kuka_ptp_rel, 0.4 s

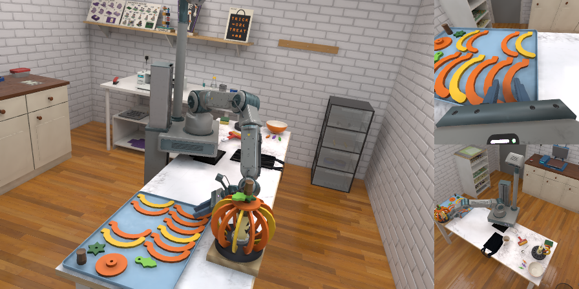R joints 56 71 -20 74 -34 66 -45, 110 -565 35, -82 -1 -58, -1 100 0, 33. Torso joints 567. Base. Camera 133 -1581 738, 2 92 -38, 99 2 11

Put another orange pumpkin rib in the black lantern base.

PTP_REL {A1 0.44, A2 0.97, A3 0.01, A4 -0.71, A5 0.28, A6 -0.07, A7 0.27}
